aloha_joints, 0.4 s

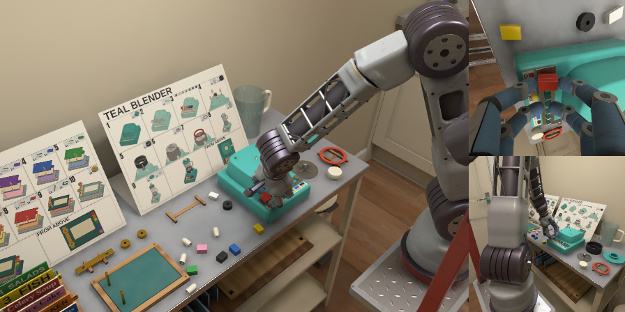R joints -41 17 126 -38 43 75, 701 194 81, 28 -32 -91, 95 -2 30, 26, tips 18 -20 147, 18 22 147, -18 10 144, -18 -12 144. Torso joints 314. Base. Camera 139 881 924, 56 -54 -63, -68 -73 2
[-0.709, 0.305, 2.199, -0.671, 0.752, 1.301, 0.21, 0.018, -0.020, 0.147, 0.018, 0.022, 0.147, -0.018, 0.010, 0.144, -0.018, -0.012, 0.144, 0.314, 0.000, 0.000, 0.000]

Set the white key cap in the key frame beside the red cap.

[-0.709, 0.305, 2.199, -0.671, 0.752, 1.301, 0.30, 0.018, -0.025, 0.147, 0.018, 0.028, 0.147, -0.018, 0.024, 0.146, -0.018, -0.024, 0.147, 0.314, 0.000, 0.000, 0.000]
